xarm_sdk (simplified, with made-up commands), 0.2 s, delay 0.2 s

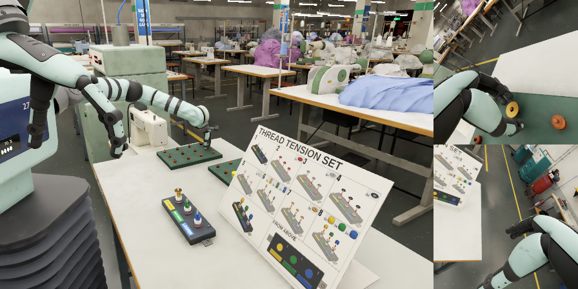R 467 -309 1225, 0 0 -100, 100 0 0, 81, tips 13 -10 103, 18 89 104, 3 90 105. L 424 661 835, 0 3 -100, -2 -100 -3, 33, tips 13 -16 105, 20 -62 105, 5 -62 105. Base. Camera 664 -575 1336, -14 92 -37, 99 15 -1
right.set_servo_cartesian([467.3, -308.5, 1224.9, 180.0, -0.1, 90.1])
right.set_gripper_position(850)
right.move_thumb(12.6, -10.3, 103.3)
right.move_index(17.8, 89.0, 104.3)
right.move_middle(3.4, 89.6, 105.3)
left.set_servo_cartesian([423.8, 660.6, 834.5, -178.4, 0.2, -1.0])
left.set_gripper_position(349)
left.move_thumb(12.7, -16.2, 104.6)
left.move_index(19.8, -62.0, 105.5)
left.move_middle(5.2, -61.8, 105.3)
base.move(0.0, 0.0, 0.0)

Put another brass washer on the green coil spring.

right.set_servo_cartesian([467.6, -308.4, 1224.8, 180.0, -0.1, 90.1])
left.set_servo_cartesian([424.4, 660.4, 834.6, -178.4, 0.2, -1.0])
left.set_gripper_position(183)
left.move_thumb(12.8, -24.4, 104.7)
left.move_index(19.8, -51.8, 105.6)
left.move_middle(5.2, -53.3, 105.4)
base.move(0.1, 0.0, 0.0)
